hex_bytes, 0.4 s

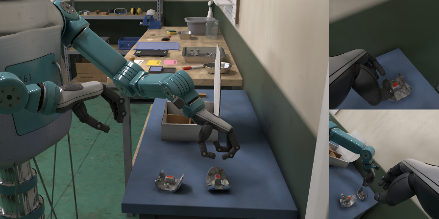R -118 297 738, 50 82 28, 72 -57 40, 19, tips 15 30 125, 21 64 126, 4 64 125. L 137 452 849, 0 92 -39, -100 0 1, 6, tips 18 -32 106, 18 -62 108, 7 -43 74. Base. Camera 1400, 0 34 94, 100 1 0

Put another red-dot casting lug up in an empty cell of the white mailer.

800800800800800800CED800800800800800800800800800800814A1C800800800DA27F18438067F37BE801800800800800800800
